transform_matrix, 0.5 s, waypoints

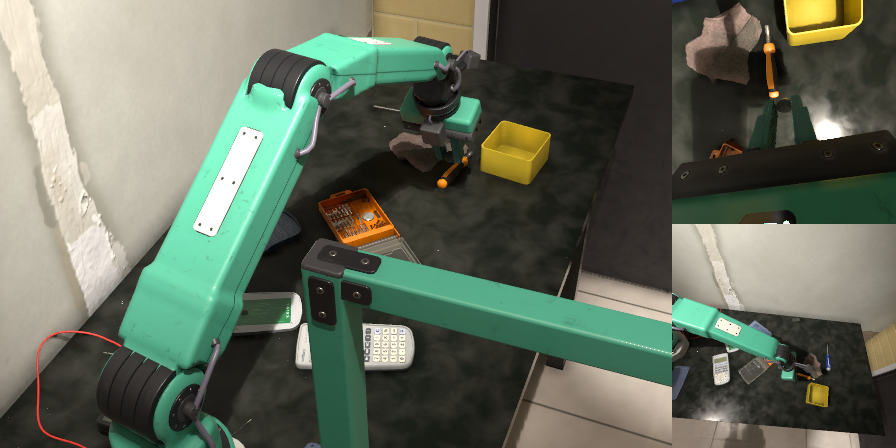R 661 -94 88, 34 -5 -94, -5 -100 3, 18. Camera -434 -443 920, 68 35 -65, 41 -91 -5
matrix: 0.939 -0.046 0.341 0.661 -0.032 -0.998 -0.048 -0.094 0.342 0.035 -0.939 0.088; gripper: 0.018

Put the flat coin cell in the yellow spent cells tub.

matrix: 0.784 -0.208 0.586 0.789 -0.165 -0.978 -0.126 -0.170 0.599 0.002 -0.801 0.081; gripper: 0.000
